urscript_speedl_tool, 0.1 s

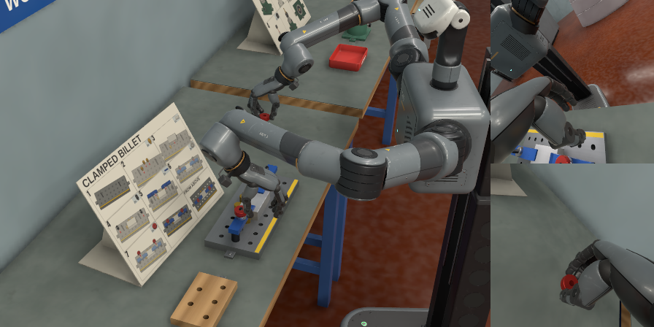R 50 1079 1864, 0 100 1, -98 0 18, 27, tips 17 21 124, 25 63 125, 6 65 125, -14 58 121. L 36 1019 1293, -1 100 0, -99 -1 -15, 46, tips 17 -15 123, 26 -78 124, 6 -78 125, -15 -78 121. Camera 2025, 0 56 83, 100 1 0

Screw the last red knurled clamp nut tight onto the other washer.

speedl(in_tool([0.233, -0.028, -0.055, -0.02, -0.02, -0.54]), a=5) # right
rq_move(223) # right
set_thumb([-0.003, -0.010, -0.002]) # right
set_index([-0.001, 0.016, 0.002]) # right
set_middle([0.000, 0.000, 0.000]) # right
set_ring([0.000, 0.000, 0.000]) # right
speedl(in_tool([0.000, 0.000, 0.000, 0.00, 0.00, 0.00]), a=5) # left
rq_move(132) # left
set_thumb([0.000, 0.000, 0.000]) # left
set_index([0.000, 0.000, 0.000]) # left
set_middle([0.000, 0.000, 0.000]) # left
set_ring([0.000, 0.000, 0.000]) # left
